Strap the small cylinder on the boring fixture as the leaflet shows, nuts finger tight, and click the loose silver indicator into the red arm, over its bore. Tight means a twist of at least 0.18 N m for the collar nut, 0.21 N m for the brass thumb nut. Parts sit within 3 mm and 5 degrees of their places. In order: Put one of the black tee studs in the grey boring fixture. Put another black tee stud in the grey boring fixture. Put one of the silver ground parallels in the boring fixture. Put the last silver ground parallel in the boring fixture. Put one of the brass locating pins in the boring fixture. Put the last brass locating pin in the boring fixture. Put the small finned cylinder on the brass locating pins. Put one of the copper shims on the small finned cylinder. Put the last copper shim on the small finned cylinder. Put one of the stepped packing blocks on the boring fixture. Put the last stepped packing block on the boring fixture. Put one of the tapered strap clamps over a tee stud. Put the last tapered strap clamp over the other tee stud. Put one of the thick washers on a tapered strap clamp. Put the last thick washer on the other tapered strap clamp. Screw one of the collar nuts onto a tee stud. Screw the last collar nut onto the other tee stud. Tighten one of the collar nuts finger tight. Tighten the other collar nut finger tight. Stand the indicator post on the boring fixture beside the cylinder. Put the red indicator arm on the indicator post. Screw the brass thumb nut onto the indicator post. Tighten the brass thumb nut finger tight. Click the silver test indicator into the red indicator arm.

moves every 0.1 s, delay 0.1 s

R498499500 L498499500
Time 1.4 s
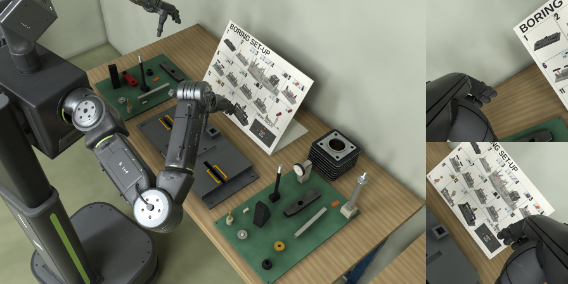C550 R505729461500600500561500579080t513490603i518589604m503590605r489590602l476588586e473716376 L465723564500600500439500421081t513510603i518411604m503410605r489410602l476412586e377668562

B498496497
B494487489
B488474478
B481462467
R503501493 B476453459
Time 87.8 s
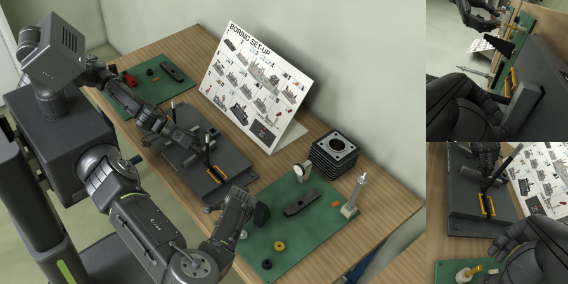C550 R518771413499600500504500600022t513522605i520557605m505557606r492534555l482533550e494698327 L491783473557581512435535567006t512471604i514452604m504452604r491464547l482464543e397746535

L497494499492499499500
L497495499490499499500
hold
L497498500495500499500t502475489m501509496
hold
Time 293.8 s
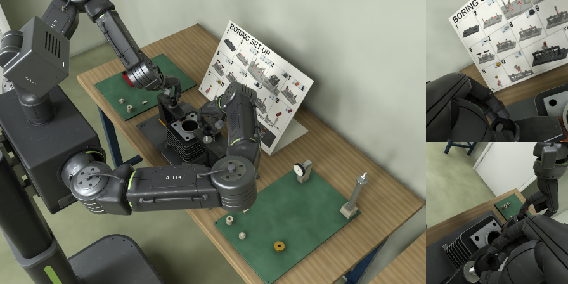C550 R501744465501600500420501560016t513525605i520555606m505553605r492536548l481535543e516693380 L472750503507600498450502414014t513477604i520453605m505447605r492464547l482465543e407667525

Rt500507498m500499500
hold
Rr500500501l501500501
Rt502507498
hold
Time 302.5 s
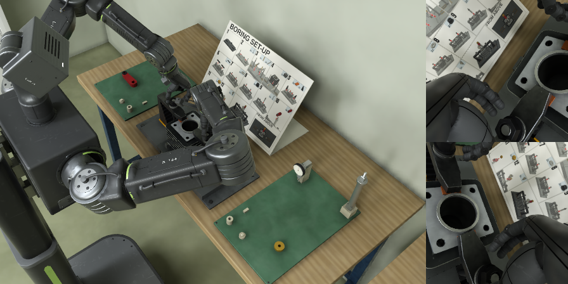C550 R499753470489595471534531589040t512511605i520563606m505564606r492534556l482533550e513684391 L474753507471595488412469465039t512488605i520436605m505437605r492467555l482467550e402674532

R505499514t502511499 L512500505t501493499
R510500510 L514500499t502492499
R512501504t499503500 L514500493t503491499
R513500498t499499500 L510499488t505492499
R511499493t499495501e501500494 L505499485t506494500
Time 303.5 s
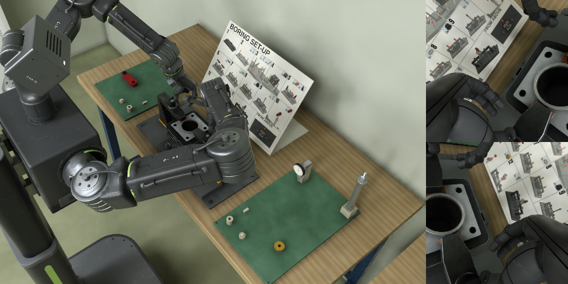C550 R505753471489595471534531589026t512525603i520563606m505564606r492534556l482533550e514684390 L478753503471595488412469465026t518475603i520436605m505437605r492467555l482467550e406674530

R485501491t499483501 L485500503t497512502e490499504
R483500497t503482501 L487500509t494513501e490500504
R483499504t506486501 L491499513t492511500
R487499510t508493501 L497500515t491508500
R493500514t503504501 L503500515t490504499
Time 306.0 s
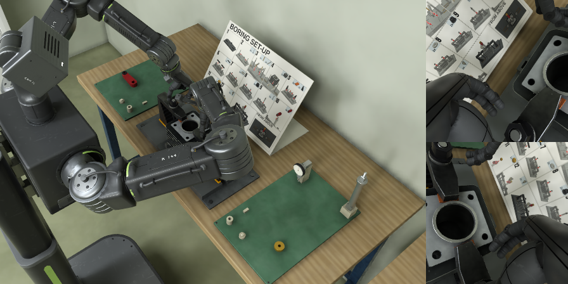C550 R500753474489595471534531589039t516512605i520563606m505564606r492534556l482533550e513685394 L477754508471595488412469465042t507491604i520436605m505437605r492467555l482467550e404675531

R513500498t496504500 L510499489t502489500
R512500493e501500494 L505500485t504492500
R509500488t494501500 L499499484t505497500
R505500485t492499500 L494499484t507500501
R500500484t492496500 L490500487t509504501
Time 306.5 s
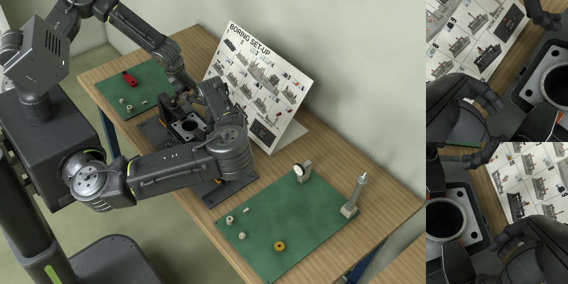C550 R504753473489595471534531589029t516522604i520563606m505564606r492534556l482533550e514685392 L479754505471595488412469465026t506475602i520436605m505437605r492467555l482467550e407674530

R495500483t492492500 L486500491t509508502
R490500486t494488500 L484501496t509512502
R486500490t498486501 L483501501t506516503
R486499495t503487501 L486501504t501519503e492499503
Rt505490501 L490500505t496518502
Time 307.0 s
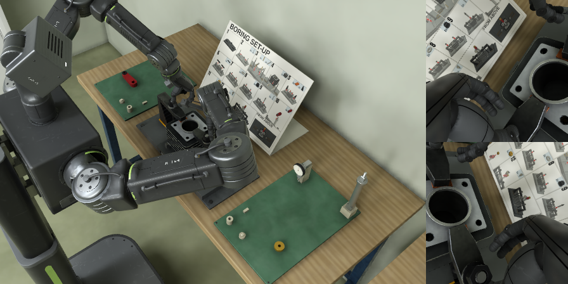C550 R502754468489595471534531589038t504513604i520563606m505564606r492534556l482533550e514684389 L475754503471595489412469465035t519484605i520436605m505437605r492467555l482467550e404674531

Rt508495501 Lt495507500
R498500501t505502501 L499500502t495498500
Rt503505500 Lt496494500
Rt502507500
Rt501507500 Lt499496499
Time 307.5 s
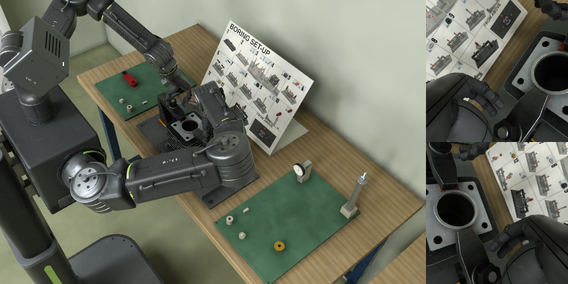C550 R501754469489595471534531589040t512511605i520563606m505564606r492534556l482533550e514684389 L474754504471595488412469465039t513488605i520436605m505437605r492467555l482467550e403673531

Rt501507500 Lt499496499
R498499502t501507500 L499500502t500496499
R495500504t502507499 L500500506t500496499
R493500508t502508499 L501500510
R494500512t502509499 L503500512t500496500
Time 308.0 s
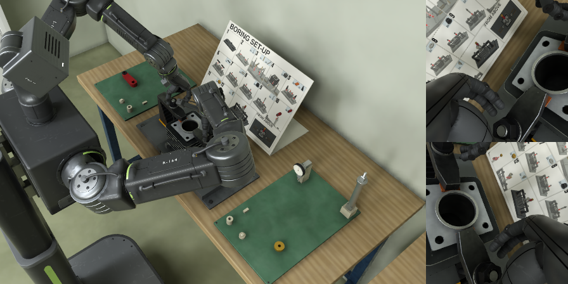C550 R500754469489595471534531589039t512512605i520563606m505564606r492534556l482533550e514684390 L474754505471595488412469465038t513487604i520436605m505437605r492467555l482467550e403674531

R497499514 L507500512t499495500
R502499515t502510499 L511500508t499493500
R507500512 L514500503
R511501507t499505499 L514500497t500490499
R512500501t498498500 L512499491t503490499
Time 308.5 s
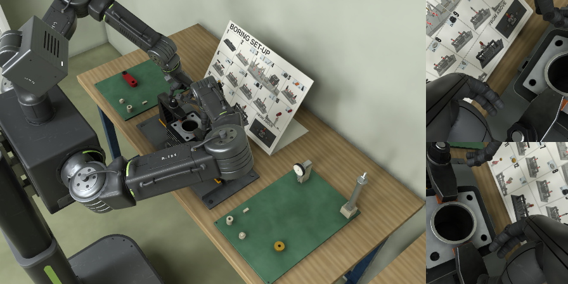C550 R500754474489595470533532589030t514521604i520563606m505564606r492534556l482533550e513685394 L477754509471595488412469465038t508486604i520436605m505437605r492467555l482467550e404675531

R512499495t498495501e500498496 L507499486t505492499
R510499491t499494501e501500492 L501499484t506496500
R506499488e501499490 L496499484t509498501
R502500485t497494501 L491500486t510503502
R497500483t496492501 L488500489t510507502
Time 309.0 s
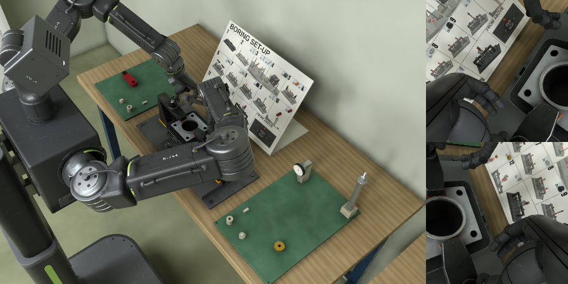C550 R504753473489595471534531589028t516523604i520563606m505564606r492534556l482533550e514685392 L479754505471595488412469465025t511473603i520436605m505437605r492467555l482467550e407674530

R492501484t495488501 L485500493t507511502
R487501487t496484501 L484500499t503513502
R485501492t499481501 L485500503t499515502
Rt504481501 L488500505t495515501
Rt507487501 Lt494510500
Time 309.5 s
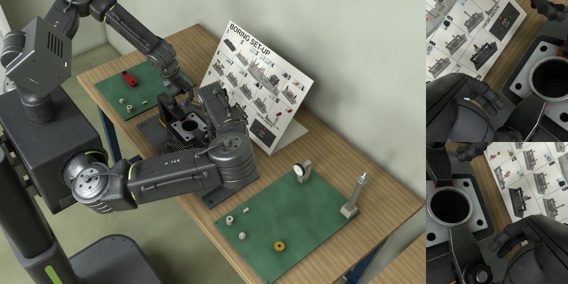C550 R502754468489595471533531589041t508510604i520563606m505564606r492534556l482533550e514684389 L474754503471595489412469465038t519487605i520436605m505437605r492467555l482467550e403674531

Rt506499501 Lt494502500
Rt502507500 Lt496497500
R500500499t501509500 Lt498495500
Rt500508500 Lt499496500
Rt500507500 Lt500496500
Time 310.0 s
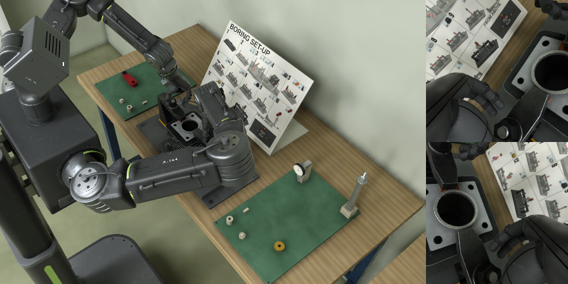C550 R501754469489595471534531589040t513511605i520563606m505564606r492534556l482533550e514684389 L474754504471595488412469465039t513488605i520436605m505437605r492467555l482467550e403674531

Rt500507500
R497500503t500507499 L500500504t500496499
R494500506 L500500508
R494500510t500507499 L503500511t500496499e500501500
R495499513t502508499 L506500512t500496499
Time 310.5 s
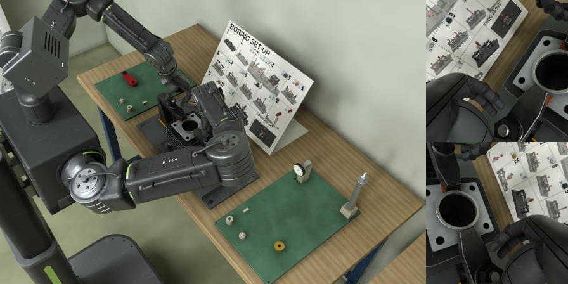C550 R500754469489595471534531589040t511511605i520563606m505564606r492534556l482533550e514684391 L474754506471595488412469465039t513488604i520436605m505437605r492467555l482467550e402674532

R499499514t502509499 L509500509t499494499
R504499514t502510499 L513499505
R510500510t500510499 L514499500t500491500
R513501505t498506499 L514499494t502490500
R513500498t499498500 L512499495t504490500
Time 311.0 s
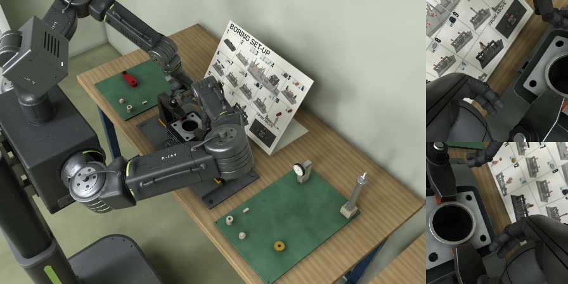C550 R502754475489595471534532589030t513521604i520563606m505564606r492534556l482533550e513685394 L479754508471595488412469465033t509482604i520436605m505437605r492467555l482467550e405675531

R511499493t499495501 L509499500t505495500
R507499489e501499491 L499499507
R504499487t499494501 L487499511t502503500
R499500485t497491501 L478499506t500505500
R495501484t496488501 L474499496t499505500e480505511
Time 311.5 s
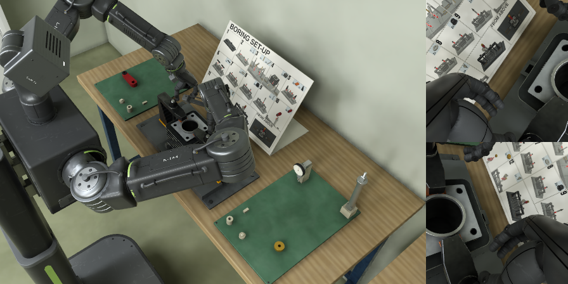C550 R505754472489595471534531589026t515525603i520563606m505564606r492534556l482533550e514685391 L477754510471595488412469465032t514481604i520436605m505437605r492467555l482467550e403675532

R492501482t496485502 L478498484t499504500e487505508
R491501481t497481502 L485498475
R488501484t501479502 L491497477502500496500
R486500490t505483501 L493496484504500490500
R488498496504500498500t504497500 L495496493505500486500
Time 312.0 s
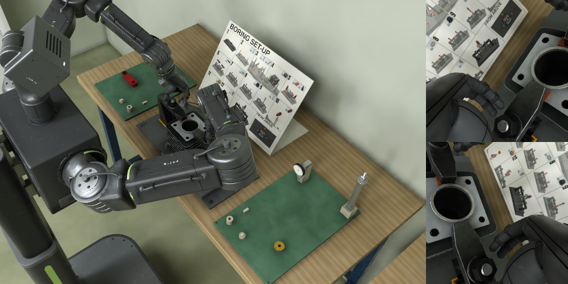C550 R502754466489595471534531589044t511507605i520563606m505564606r492534556l482533550e514684387 L472754504474596490411473464036t513485604i520436605m505437605r492467555l482467550e400676533

R492497499509500496500t502506500 L495496498506500483500
R495496498514500495500t501509500 L496496498506500482500
R497496496517500494500 L496495497507499482500t500498500i500502500m500502500
R497495495518500493500 L496496496506484486500t500497500e501501500
R497495495518499493500i500498500m500497500 L497498497504464492500t500499500i500501500m500501500e523499491
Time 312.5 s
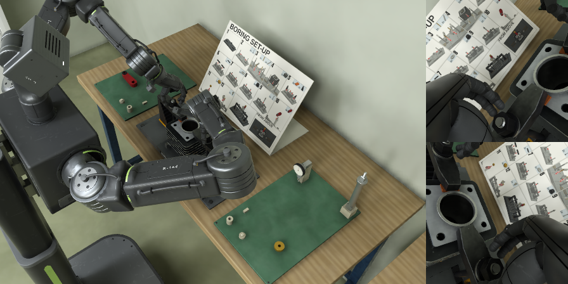C550 R500753466495599487535514593037t513514605i520564606m505564606r492534556l482533550e514686380 L471752503496600498408496460034t513484604i520437605m505438605r492467555l482467550e395676535

R498496496514484496500t500503499m500498499e499507475 L499499498502447497500t500498500i500501500m500501500e543486476
R499498497509466499500t500507499i500496500m500496499r500500498l500500498e498503479 L500499499501438499500t500494499i499504499m500503499r500499499l500500499e555470459
R500499498504450500500t500501500i500499500m500499500r501500500l500500499 L500499499502449500500t500500501i500501500m500501500r500500501l500500501e548468458
R500499500502441500500t500501500r500500501 L500498500502467500500r500500501
R500498501502438500500t500499500r500500501l500500501 Lt500503501r500500501l500500501
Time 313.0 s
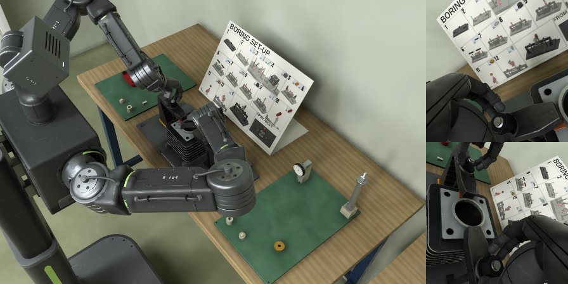C550 R500752465500600497494503600030t513518605i520561606m505561605r492534555l482533549e514688372 L471752503500600499451499413030t513482605i520439605m505440605r492466556l482467550e410668525

R498497503502436501500 L498499501
R498497503502435502500
R497498502502436502500e506524533
R497498501502450502500
R497498500502469502500
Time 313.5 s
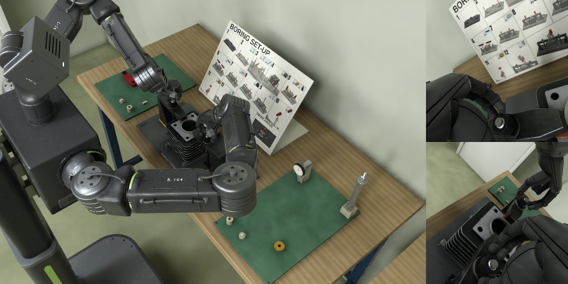C550 R500752466501600499423501564031t513518604i520561606m505561605r492534556l482533550e516697380 L471752503500600500456500410031t513483605i520439605m505439605r492466556l482467550e411667523

hold
hold
hold
hold
R500500499499517499500 L499499500500523500500
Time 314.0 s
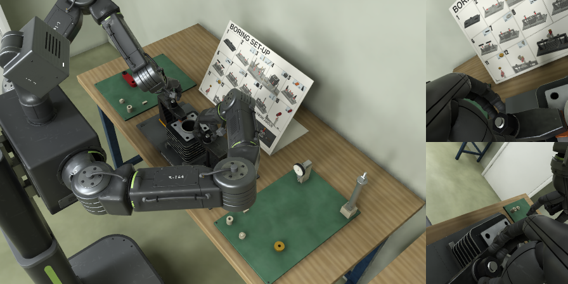C550 R500752466500600500416500554031t513518604i520561606m505561605r492534556l482533550e516698382 L471752503500600500456500410031t513483605i520439605m505439605r492466556l482467550e411667523

R501500498499531499500t500502500i500496500m500497500 L499499500500542499500t500496500i500503500m500503500e466511526
R500499498500532499500t500504500i500494500m500495500 L498499500500543499500t500494500i500505500m500505500
R498498499501522500500t500504500i500494500m500495500 L497499500500530499500t500494500i500505500
R498499500501511500500t500504500i500494500m500495500 L498499500500515499500t500494500i500505500m500505500
R500500499t500504500i500494500m500495500 L500499500500507500500t500495500i500505500m500505500
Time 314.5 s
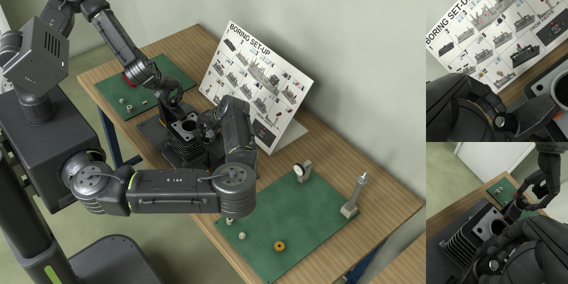C550 R500752465501600500436501577021t513521604i520555606m505556605r492534556l482533550e516696376 L471752503500600500424500436021t513477605i520444605m505444605r492466556l482467550e402670530

R500500499500503500500t500501500i500494500m500494500 L500499499500504500500t500500499i500501500m500505500
R499500499500505500500t500499500i500499500m500494500 L499500499500506500500t500494498i499502499m500502499e494507506
R498500501499521500500t500505499i499496499m500498499 L499500499500523500500t501484495i499506498m500504497r500500498l500500498e480518516
R498500503499539500500t501515496i498493497m500495497r500500498l500500498 L499500499500544500500t502477492i499509497m499507496l501500498e464529525
R497500503500553500500t501519495i498491497m500494496 L499500499500560500500t502483495i499508498m499506498r500500497e457533526
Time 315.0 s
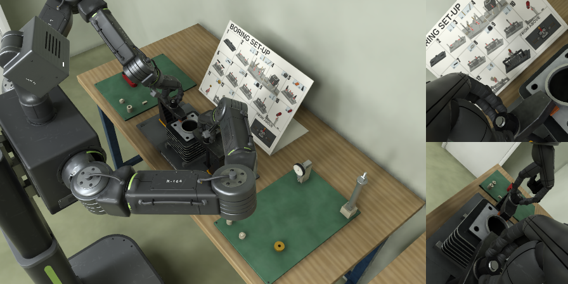C550 R500752465500600498451502587017t513522604i520551606m505552606r492534555l482533550e515693374 L471752503499600500412499452016t512475604i520446605m505447604r492466554l482467549e397674534

R497499502501560500500t502520494i498491497m500492496r500500497l501500498e494475493 L499500500500568500500t502483495m500506498l501500498e461526520
R497498500502559500500t502521493i498491497m499491496l501500498 L500499500499567499500t502482494i498510497m500507497r500500498
R498498500502557500500t503522492m499490496r500500498 L501499500499564498500t502480493i498511496m500509496r500500498l500500498e482527512
R499498500502556500500i499491496r500500498l500500498 L502499500499561497500i498512496r500500498l500500498e491542513
R499498501502558499500r500500498l500500498 L501499500499564497500r500500498
